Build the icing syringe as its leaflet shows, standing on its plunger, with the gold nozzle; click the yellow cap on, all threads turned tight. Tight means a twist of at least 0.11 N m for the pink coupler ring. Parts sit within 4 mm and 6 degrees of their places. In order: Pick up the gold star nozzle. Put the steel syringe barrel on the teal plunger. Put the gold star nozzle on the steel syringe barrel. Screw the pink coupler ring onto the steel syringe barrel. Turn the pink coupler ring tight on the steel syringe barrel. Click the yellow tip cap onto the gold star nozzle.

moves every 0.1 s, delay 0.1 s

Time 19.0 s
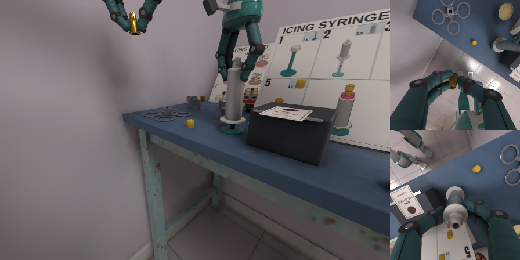C519 R523498346500600501456499590033t500474646i512523646m488525647e571441288 L471476339500600500597500476008t500512645i512488646m488487646e407421300

Rt500497500i500503500m500503500
Rt500497500i500504500m500504500
Rt500491500i500510500m500509500
Rt500491500i500510500m500509500
hold
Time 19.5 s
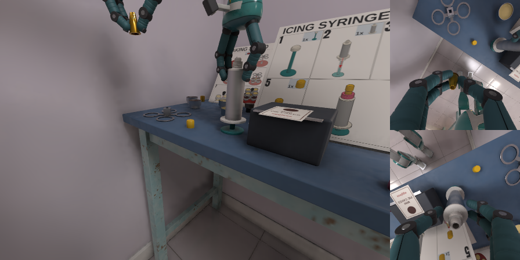C519 R523498346500600501456499590048t500467646i512531647m488532647e571441288 L471476339500600500597500476007t500512645i512488646m488487646e407421300

hold
hold
R500497500
R500492500
R500483499
R501474498500499500500
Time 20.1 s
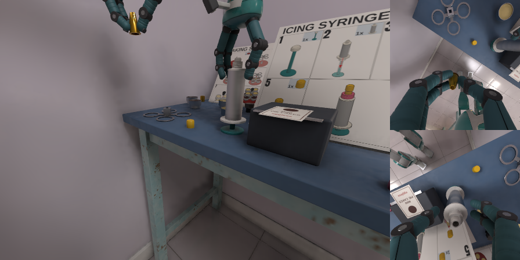C519 R523497346499600501456499590057t500462646i512536647m488537647e571441288 L471476339500600500597500476007t500512645i512488646m488487646e407421300

R505467494500495500500
R509463488500490499500
R516467479500483499500e520480487 L505500501
R523473469500477500500 L512500502
R530483461499473500500 L525500503
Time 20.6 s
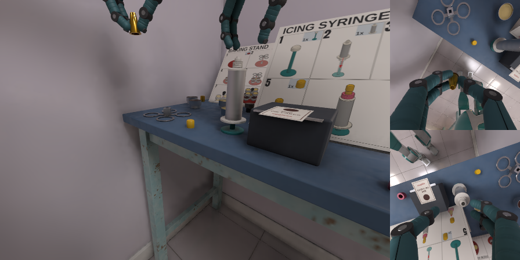C519 R527480340500600501443499582057t500462646i512536647m488537647e575433284 L472476339500600500597500476007t500512645i512488646m488487646e408421300

R534491455499470500500 L538500505
R536497453499469500500 L550500507
R537499452499469500500e549501467 L558500508e554496513
R536502452499469500500e545503465 L562500509501501500500e560498511
R534504453499468500500e541506464 L562499509e562503508
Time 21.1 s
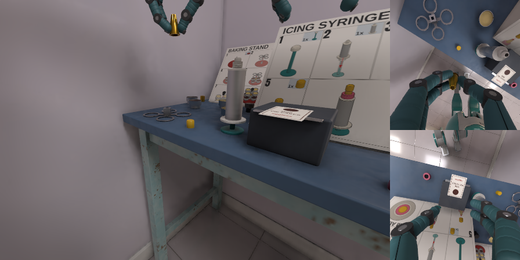C519 R544475317500600501409499541057t500462646i512536647m488537647e601430270 L493476342500600499597500476007t500512645i512488646m488487646e428420306

R530513459499468500500e535511468 L556500508e557506504
R526524465499469500500e530516472 L548501506
R519536474499469500500e524518478 L535500505
R514547480499468500500 L522501503
R510553486499469500500 L510500502
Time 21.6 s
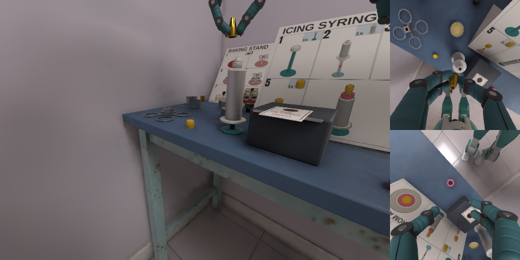C519 R559485297500600501401500484057t500462646i512536647m488537647e619437254 L521477345500600500597500476007t500512645i512488646m488487646e456423308

R508557489499469500500
R506552491500472500500
R504545494500476500500e506518498
R502532497500483500500e503511500
R500521499500489500500
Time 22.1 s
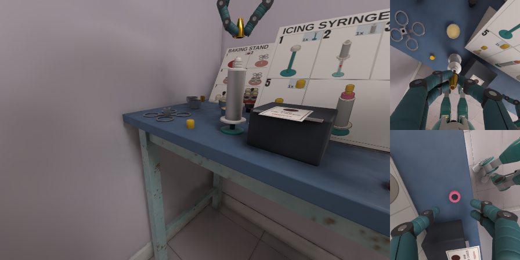C519 R563513291500600500423500436057t500462646i512536647m488537647e625449250 L524477346500600500597500476007t500512645i512488646m488487646e459423308

R500511500500495500500
R500504500500498500500
hold
hold
R500505500t500502500i500498500m500498500 L500505500
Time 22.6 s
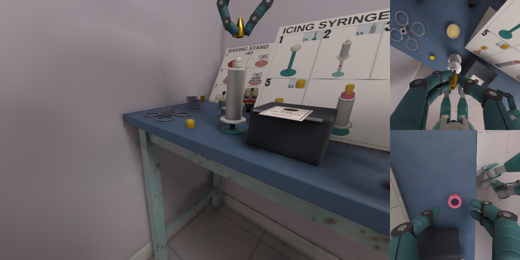C519 R563518291500600500430500428057t500462646i512536647m488537647e625452251 L524476346500600500597500476007t500512645i512488646m488487646e459423308

R500511500t500505500i500495500m500495500 L501511500499500501500
R501518500t500505500 L501517499
R501521501501500500500t500505500i500495500m500495500 L501519499498500501500
R500519501t500505500i500495500m500494500 L500515499
R500513500t500505500i500495500m500494500 L500508499
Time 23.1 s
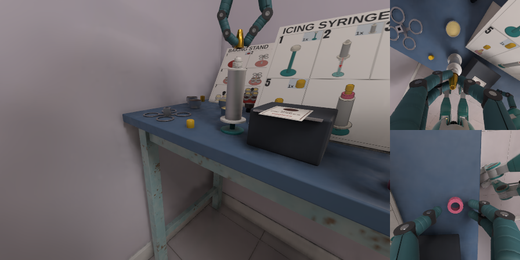C519 R564525291500600500430500428048t500467646i512532647m488532647e626455252 L524483346499600499597501476007t500512645i512488646m488487646e459426310

R500506500t500506500i500495500m500494500 L500503500
R500502500t500506500i500495500m500494500 L500501500
Rt500506500i500495500m500494500
Rt500506500i500495500m500494500
Rt500506500i500495500m500494500
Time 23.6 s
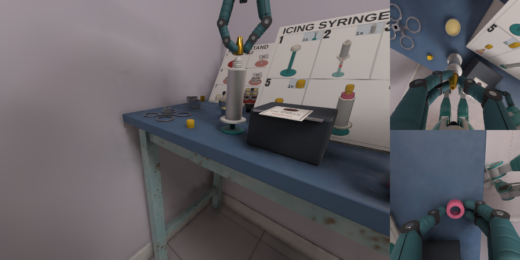C519 R564529291500600501430500428031t500476646i512524647m488524647e626457252 L524485345499600498597501476007t500512645i512488646m488487646e459427310

Rt500501500i500499500m500494500
Rt500504499i500497499m500497499
Rt500509497i500494498m500494498
Rt500514495i500490497m500490497
Rt500514494i500490497m500490496
Rt500514495i500489497m500489496
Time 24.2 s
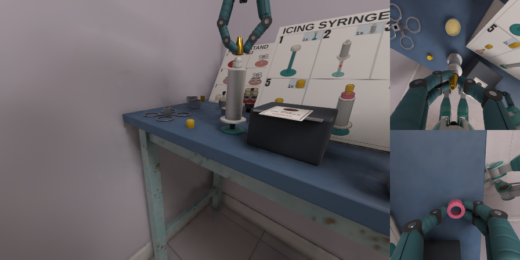C519 R564529291500600501430501428025t500479646i512522647m488521647e626457252 L524485345499600498597501476007t500512645i512488646m488487646e459427310

L500502500
L500505500
L500506500
L500506500
L500506500
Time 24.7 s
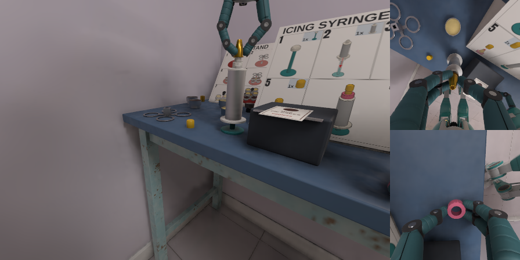C519 R564529291500600501430501428024t500480645i512522647m488521647e626457252 L524486345499600498597501476007t500512645i512488646m488487646e459428310

L500506500
L500505500
L500505500
L500500500
hold
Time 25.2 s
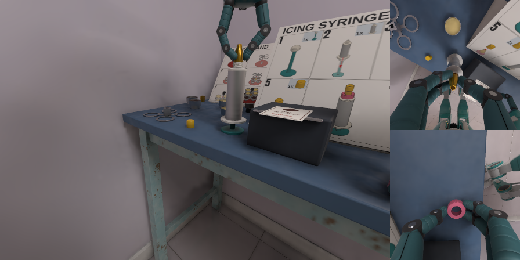C519 R564529291500600501430501428024t500480645i512522647m488521647e626457252 L524488345499600498597501476007t500513645i512488646m488487646e459428311

Lt500489496i500508497m500511495
hold
hold
hold
Lt500493497i500505498m500507497
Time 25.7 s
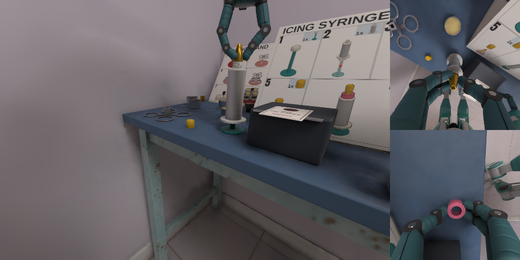C519 R564529291500600501430501428024t500480645i512522647m488521647e626457252 L524488345499600498597501476008t500513645i512488646m488488646e459428311

Lt500499500i500501500m500501500
Lt500501500i500499500m500499500
Lt500502500i500497500m500498500
Lt500504500i500496500m500497500
Lt500507500i500494500m500494500
Lt500515500i500485500m500485500
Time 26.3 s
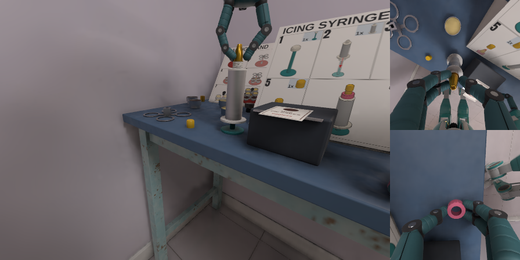C519 R564529291500600501430501428024t500480645i512522647m488521647e626457252 L524488345499600498597501476015t500517646i512485646m488484646e459428311

Lt500521500i500478500m500478500
Lt500521499i500478500m500479500
Lm500486500
Lt500507500i500493500
hold
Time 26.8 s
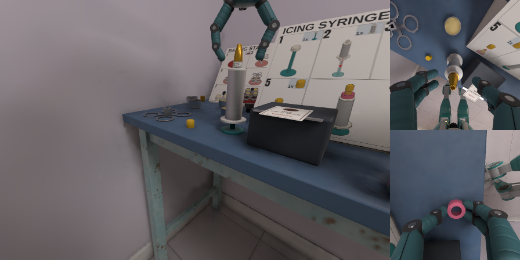C519 R564529291500600501430501428024t500480645i512522647m488521647e626457252 L524488345499600498597501476065t500542645i512460646m488460647e459428311

L500498501
L500493501
R500498500 L499487500
R500492500 L497480499499498499500
R499483501500499500500 L493476500496493497500
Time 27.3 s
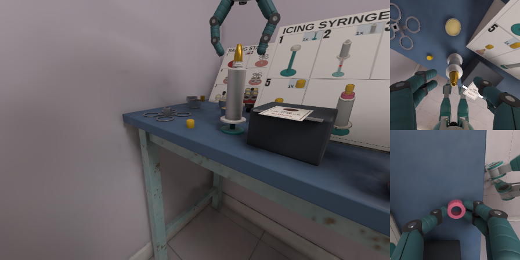C519 R564528291500600501430501428024t500480645i512522647m488521647e626457252 L523485345499600498597501476068t500543646i512459646m488459647e459427310

R498471503500498500500 L487478501493487494500
R495462508500495500500 L480485502490482492500
R489455515500490500500 L474493501486477489500
R483453521500486500500 L471501501484473487500
R478454528500482499500e477482527 L471507501484472487500
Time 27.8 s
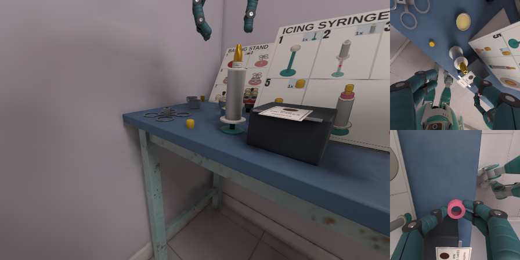C519 R560509296500600501438501421024t500480645i512522647m488521647e623450254 L514476345517597483598485508068t500543646i512459646m488459647e447426312

R476456531499479499500e472482530 L474511501483472487500e448512500
R475457532499478500500 L477516500483472487500e452514499
R475457533500478500500 L483520500484472487500e453517496
R475458533501477500500 L489524500484472487500e458519495
R474461534501477500500 L496525500483472487500
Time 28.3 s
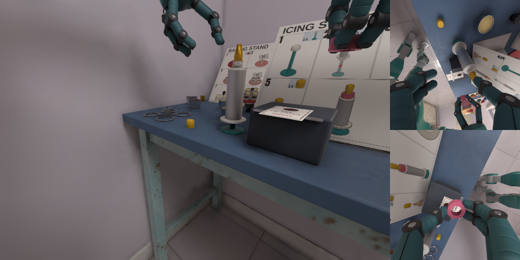C519 R547485312500600500473500404024t500480645i512522647m488521647e609441269 L504484345551582473574474562068t500543646i512459646m488458647e420433312

R472466537500478500500 L504526500483471486500
R470475539500479500500e454483521 L509527499484471486500
R468485542501479500500e450484519 L511526499484472487500
R468491543501480500500 L512525498485473488500
R471497539501483500500 L511523499487476489500
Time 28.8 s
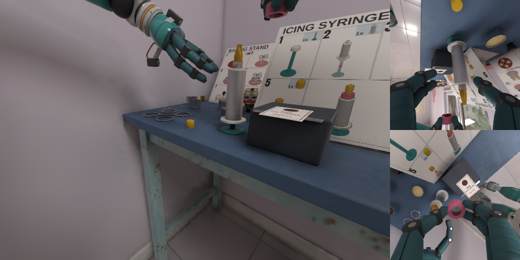C519 R532471333500600500514500401024t500480645i512522647m488521647e585434281 L507497346580559487526487596068t500543646i512458646m488458647e404444309

R476501532501486500500 L508519499490481491500
R484501522502491500500 L505512499493487494500
R492500513502495500500 L503506499496493496500
R498500506501498500500
hold
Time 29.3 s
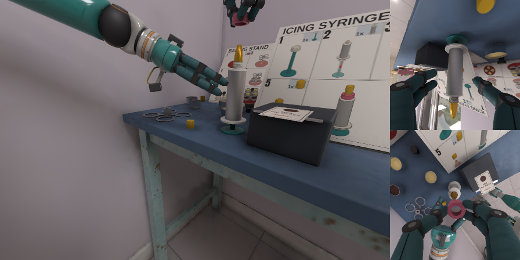C519 R522471346500600500532500405024t500480645i512522647m488521647e564435287 L511504345588547501499500600068t500543646i512458646m488458647e399451308

hold
R501504501 L504502500t500498500i500503500m500503500
R502509501t500517494i500485495m500486495 L508504500t500495500i500505500m500505500
R503516502t500518493i500484495m500485495 L513507500i500505500m500505500
R503519503 L517509501500499500500t500495500i500505500m500505500
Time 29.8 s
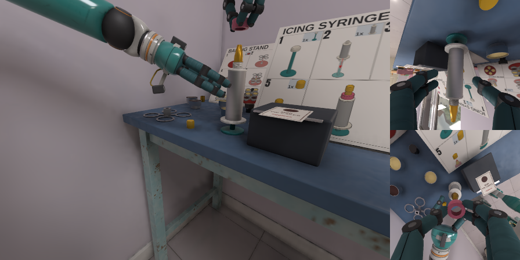C519 R523474346500600500532500405024t500480645i512522647m488520646e564436288 L513505345588547501499500600062t500541646i512462646m488462647e401452309

R502520502 L519509501t500495500i500505500m500505500
R501520501 L517509500t500495500i500505500m500505500
R500517500e506507501 L512507500t500495500i500505500m500505500
R500515500e505504500 L507504500t500495500i500505500m500505500
R500510500 L503501500t500495500i500505500m500505500
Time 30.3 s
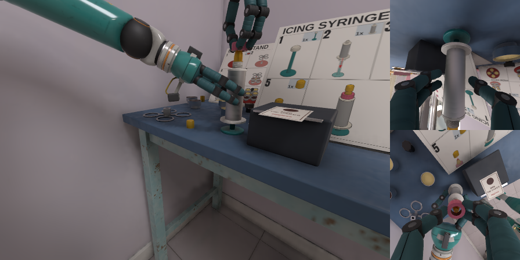C519 R523484347500600500532500405024t500480645i512521647m488520646e567441289 L521510346588547501498500600048t500533646i512468646m488468647e407455313

R500505500 Lt500494500i500505500m500505500
R500502500 Lt500494500i500505500m500505500
Lt500494500i500505500m500505500
Lt500498500i500501500m500501500
Lt500492497i500505498m500505498
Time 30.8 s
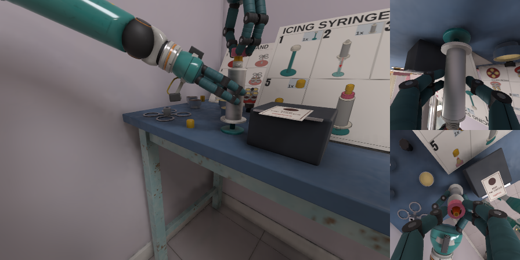C519 R523486347500600500532500405024t500480645i512521647m488520646e568442289 L522510346588547502498500600037t500528646i512473647m488474647e408455313

Lt500485495i500511497m500511497
R501502500 Lt500480493i500515496m500515496
R500504500
R500505500 Li500515496
R500505500 Lm500514496
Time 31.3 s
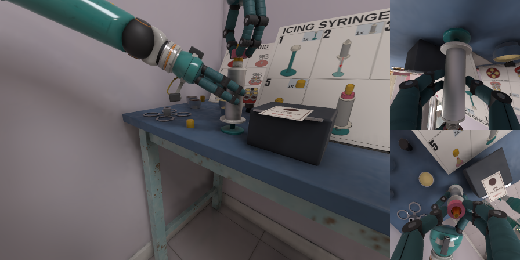C519 R524487347500600500532500405024t500480645i512521647m488520646e569442289 L522510346588547502498500600034t500526645i512474646m488475646e408455313

R500505500
R500505500
R500505500
R501505500
R501505500
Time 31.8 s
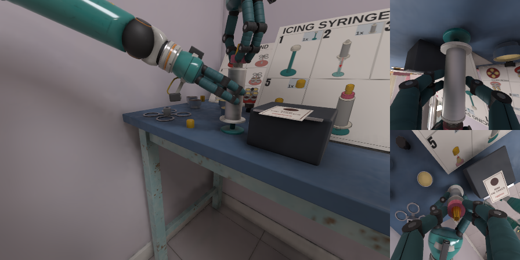C519 R523489347500600500532500405024t500480645i512521647m488520646e569444289 L522510346588547502498500600034t500526645i512474646m488475646e408455313

R500500500 L500500500
hold
hold
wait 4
R501500500500511500500
R501500501500529500500
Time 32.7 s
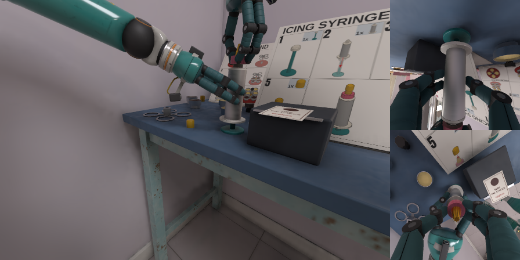C519 R523489347500600500532500405024t500480645i512521647m488520646e569444290 L522510346588547502498500600034t500526645i512474646m488475646e408455313

R502501501500541500500
R501501500500546500500
R502501500500546500500
R502501500500546500500
R502501499500546500500
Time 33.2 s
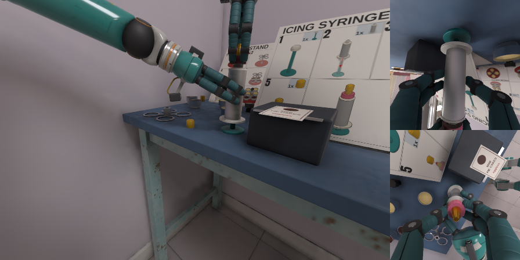C519 R524489347500600500464500407024t500480645i512521646m488520646e570444289 L522510346588547502498500600034t500526645i512474646m488475646e408455313

R501501499500545500500
R501500500500545500500
R501500499500545500500
R501500499500545500500t500517494i500485495m500486496
R501500499500545500500
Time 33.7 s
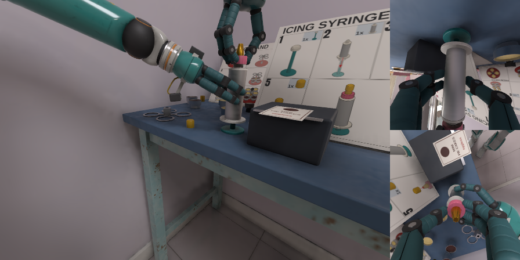C519 R524490346499600501406500465024t500480645i512521646m488520646e571444289 L522510346588547502498500600034t500526645i512474646m488475646e408455313

R500500499500546500500
R500501499500546500500
R500500499499545500500
R500500499499545500500
R499500499500546499500
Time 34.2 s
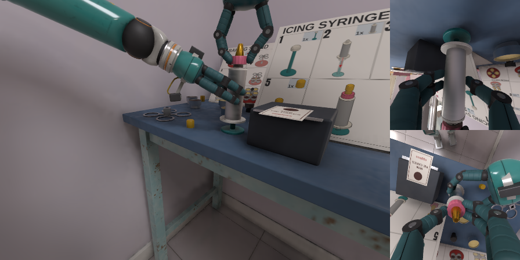C519 R525490346499600501411499546024t500480646i512521646m488520647e572444289 L522510346588547502498500600034t500526645i512474646m488475646e408455313

R499501499500545499500
R499501499500545500500
R499500499499545500500
R499501499499545500500
R499501500500545500500
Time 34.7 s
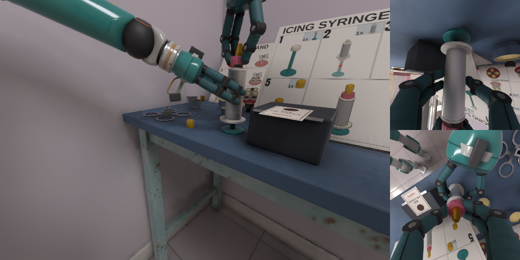C519 R524490346500600501474499597024t500480646i512521646m488520647e571444289 L522510346588547502498500600034t500526645i512474646m488475646e408455313

R499500500500545500500
R499500500500545500500
R499500500500546500500
R499500501500546500500
R499500501499546500500
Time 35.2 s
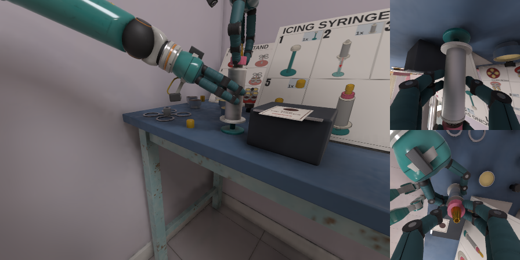C519 R524490345500600501555499584024t500480646i512521646m488520647e571443289 L522510346588547502498500600034t500526645i512474646m488475646e408455313

R499501501500545500500
R499501501500545500500
R500501501500545500500
R500501501500545500500
R500500501500546500500
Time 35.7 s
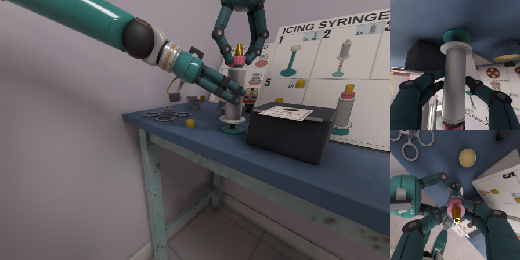C519 R523490346500600500599500515024t500480646i512521646m488520647e570443289 L522510346588547502498500600034t500526645i512474646m488475646e408455313

R501500502500546500500
R501501502500542500500
R500501501500526500500
R500500500500510500500
hold
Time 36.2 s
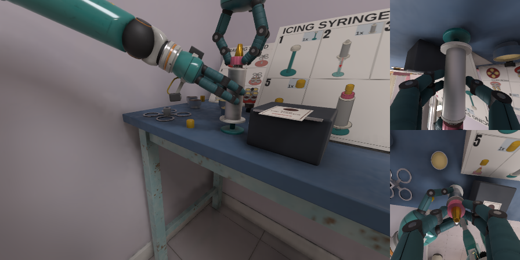C519 R523490347499600500584501446024t500480646i512521646m488520647e570443289 L522510346588547502498500600034t500526645i512474646m488475646e408455313

hold
Rt500513495i500489496m500490496
Rt500504499i500496499m500496499
Rt500499500i500501500m500501500
Rt500498500i500502500m500502500
Rt500497500i500503500m500503500
Rt500496500i500504500m500504500
Rt500494500i500505500m500506500
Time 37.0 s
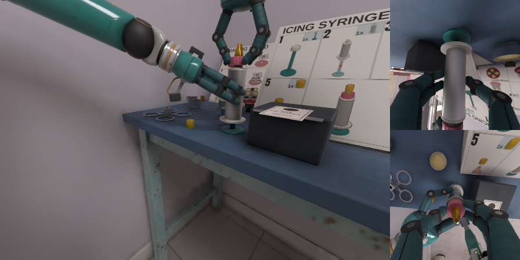C519 R523490346499600500583501444030t500476646i512523647m488523647e570443289 L522510346588547502498500600034t500526645i512474646m488475646e408455313

Rt500496500i500503500m500504500
hold
hold
R500500500500496500500
R500500499500475500500e499500501
